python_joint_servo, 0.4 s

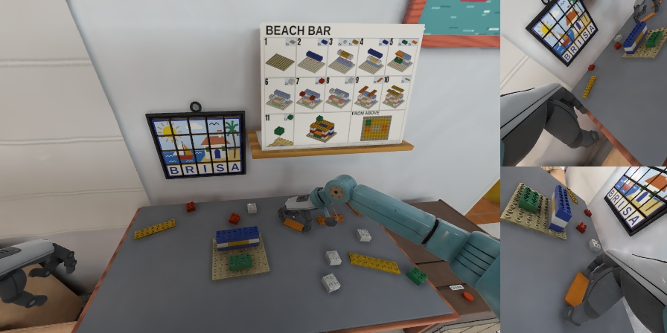R joints 45 55 -44 94 73 -55 -19, 529 -287 24, 0 -1 -100, 73 68 -1, 48, tips 16 2 123, 15 86 120, 6 43 74. L joints 90 84 -86 129 71 -53 26, 439 301 153, 0 0 -100, -91 42 0, 26, tips 15 -18 124, 15 -75 125, 6 -44 74. Torso joints 274. Base. Head -16 34. Camera 165 -23 548, 80 -23 -56, -28 -96 0
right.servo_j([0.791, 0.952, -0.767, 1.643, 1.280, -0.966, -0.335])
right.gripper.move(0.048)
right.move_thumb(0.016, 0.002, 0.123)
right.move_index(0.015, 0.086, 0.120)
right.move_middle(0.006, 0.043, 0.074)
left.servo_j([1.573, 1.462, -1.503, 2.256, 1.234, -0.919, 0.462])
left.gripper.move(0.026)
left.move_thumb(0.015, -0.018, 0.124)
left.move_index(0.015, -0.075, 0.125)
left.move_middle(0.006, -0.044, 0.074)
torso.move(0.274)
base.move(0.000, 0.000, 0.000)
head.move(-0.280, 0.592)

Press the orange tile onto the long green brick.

right.servo_j([0.770, 0.952, -0.768, 1.637, 1.282, -0.937, -0.350])
right.gripper.move(0.035)
right.move_thumb(0.016, 0.014, 0.109)
right.move_index(0.015, 0.080, 0.110)
right.move_middle(0.006, 0.043, 0.075)
left.servo_j([1.575, 1.462, -1.502, 2.257, 1.236, -0.921, 0.462])
left.move_index(0.015, -0.074, 0.125)
left.move_middle(0.006, -0.044, 0.075)
head.move(-0.278, 0.592)
